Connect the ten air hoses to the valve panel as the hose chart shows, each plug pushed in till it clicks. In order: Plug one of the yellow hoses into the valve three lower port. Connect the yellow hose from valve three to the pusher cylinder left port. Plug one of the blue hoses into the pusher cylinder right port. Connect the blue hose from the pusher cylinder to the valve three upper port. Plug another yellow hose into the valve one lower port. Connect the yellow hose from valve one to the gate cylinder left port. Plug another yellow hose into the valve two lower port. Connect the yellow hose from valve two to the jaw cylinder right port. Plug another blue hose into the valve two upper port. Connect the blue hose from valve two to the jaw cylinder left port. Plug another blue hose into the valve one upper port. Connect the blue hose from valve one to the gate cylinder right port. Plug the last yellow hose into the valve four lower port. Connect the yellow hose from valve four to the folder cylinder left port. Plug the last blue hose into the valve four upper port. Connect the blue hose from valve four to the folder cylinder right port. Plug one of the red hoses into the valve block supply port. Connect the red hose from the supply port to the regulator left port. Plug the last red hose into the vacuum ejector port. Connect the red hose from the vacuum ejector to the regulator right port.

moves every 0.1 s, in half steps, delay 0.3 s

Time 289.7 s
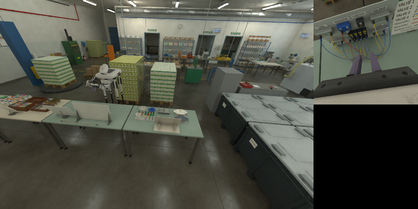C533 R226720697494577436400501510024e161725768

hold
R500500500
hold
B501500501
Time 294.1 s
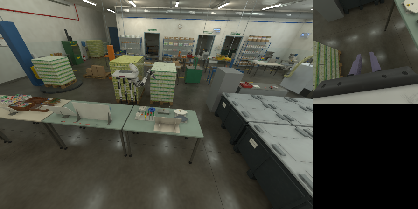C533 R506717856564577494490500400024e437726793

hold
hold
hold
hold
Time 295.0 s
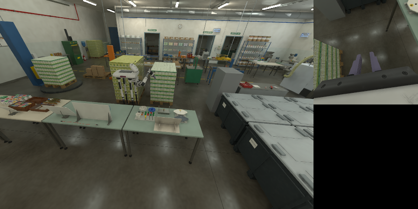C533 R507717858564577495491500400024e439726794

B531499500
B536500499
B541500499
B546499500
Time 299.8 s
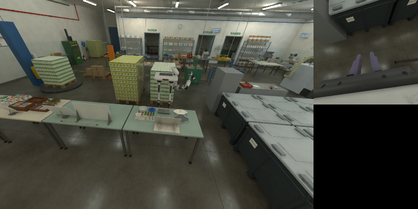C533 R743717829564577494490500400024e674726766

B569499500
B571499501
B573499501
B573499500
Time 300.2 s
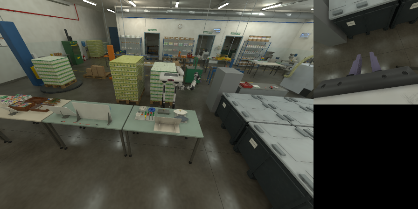C533 R769717826564577494490500400024e704726762

B573499500
B573499500
B572499501
B571499501
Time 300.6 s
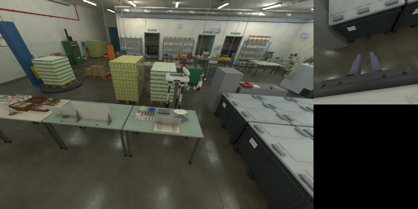C533 R801717823564577494491500400024e736726759

B569499500
B567499500
B564500501
B561500501
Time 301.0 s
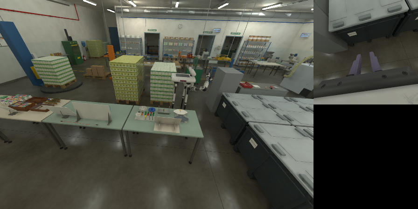C533 R832717820564577494491500400024e767726756

B558499500
B554499500
B550499500
B545499500
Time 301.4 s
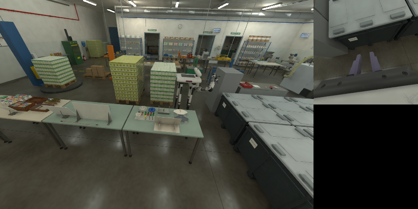C533 R863717817564577494491500400024e794726753

B540500500
B535500500
B530500500
B524500501
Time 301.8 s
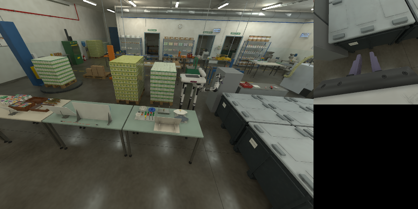C533 R881717814564577494491500400024e814726751

B518500501
B512499500
B506499500
B503500498
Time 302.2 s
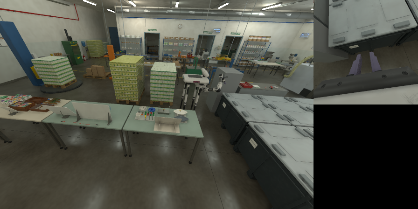C533 R894717814564577495491500400024e825726750

B505500494
B510500488
B515500482
B521500475
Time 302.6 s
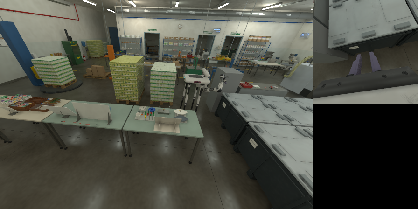C533 R896717812564577494491500400024e827726749

B526499469
B530499463
B535499458
B539498452
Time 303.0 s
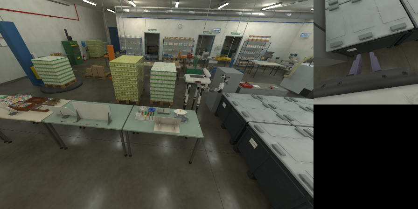C533 R901717801563577490484500401024e829726741

B543498447
B547498443
B550497438
B553496434
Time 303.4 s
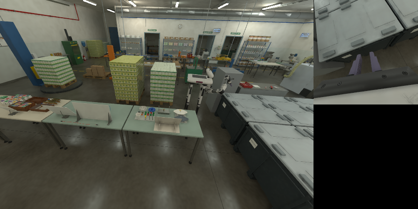C533 R912717776561577482471500404024e832726725

B557496430
B559496427
B561496425
B563496423
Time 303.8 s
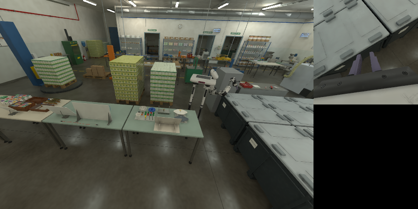C533 R921717731556577469451500413024e833726702

B565496421
B566495419
B566495418
B566495418
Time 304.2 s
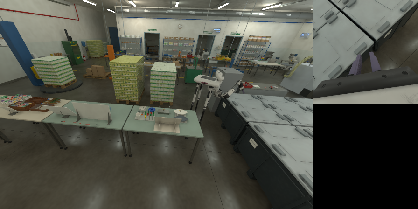C533 R921717690548577458434500425024e827726675

B566495419
B566495419
B565495420
B563495422
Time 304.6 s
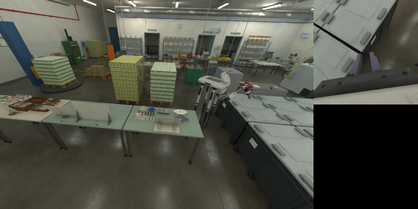C533 R909717640536577447418500443024e814726649

B561496425
B559496427
B557496430
B554497434
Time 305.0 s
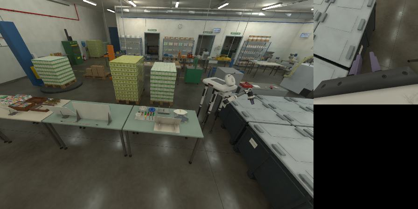C533 R886717596523577440406500465024e797726628

B550497438
B547497442
B543498447
B539499452
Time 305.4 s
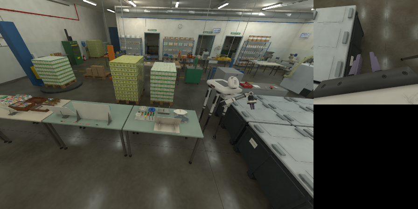C533 R858717564510577437401500485024e778726614

B535499457
B530499462
B525499468
B520499475
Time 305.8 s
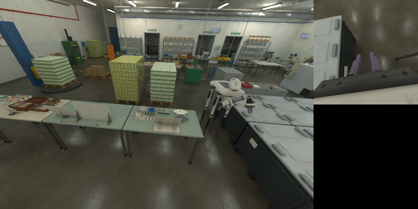C533 R833717544500577436400500501024e763726606

B516500481
B511500487
hold
B503500499
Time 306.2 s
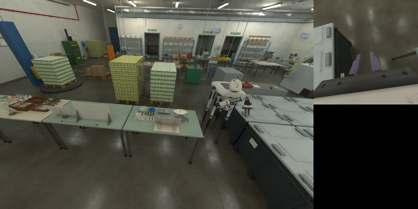C533 R816717534494577436401500511024e754726603

B506500500
B512500500
B519500500
B525500500
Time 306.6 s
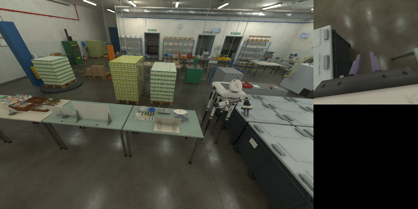C533 R814717532493577436401500512024e752726602

B531500500
B536500500
B541500500
B546500500
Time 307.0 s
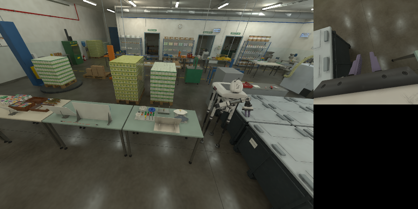C533 R813717523493577436401500512024e751726592

B551500500
B555500499
B559500499
B562500500
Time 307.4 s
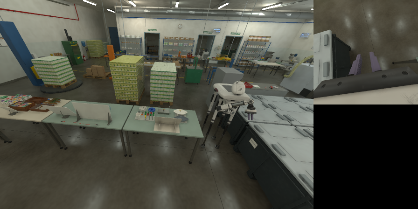C533 R811717505493577436401500512024e749726572

B565500500
B568500500
B570500500
B571500500
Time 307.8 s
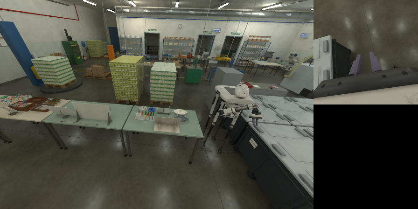C533 R807717479493577436401500512024e745726545

B572500500
B573500500
B573500500
B573500500
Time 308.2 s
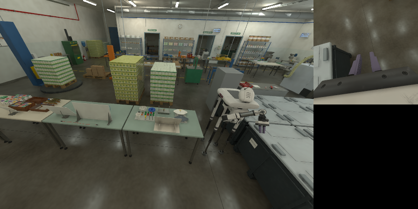C533 R803717444493577436401500512024e742726514

B571500500
B569500500
B567500500
B565500500
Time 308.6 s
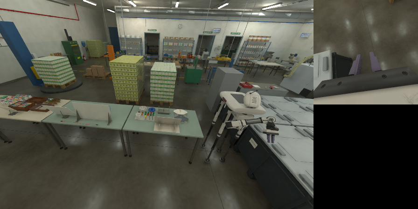C533 R800717416493577436401500512024e738726482

B562500500
B559500500
B555500500
B550500500
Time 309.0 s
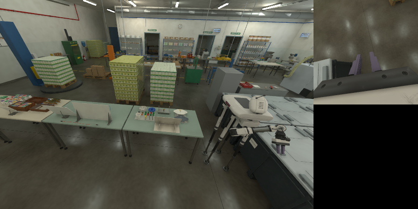C533 R796717383493577436401500512024e734726454

B545500500
B540500500
B535500500
B529500500
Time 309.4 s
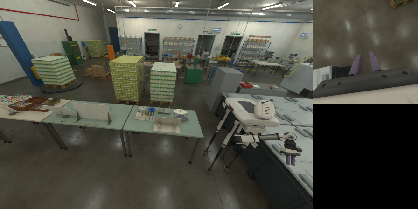C533 R793717361493577436401500512024e731726432

B524500500
B518500500
B512500500
hold
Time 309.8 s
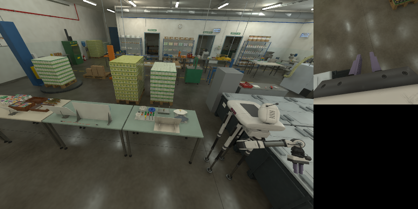C533 R791717349493577436401500512024e730726418

B503500498
B505500493
B511500486
B517500480
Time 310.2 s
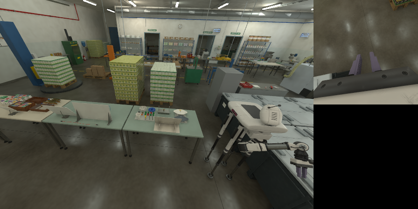C533 R791717345493577436401500512024e729726415

B522500474
B527499468
B531499462
B535499457
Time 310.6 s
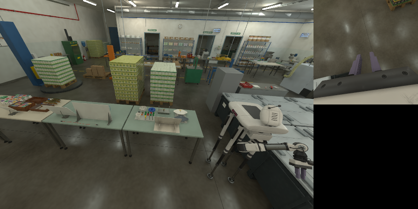C533 R782717341490577437401500517024e723726414

B540498452
B544498447
B548497442
B551497437
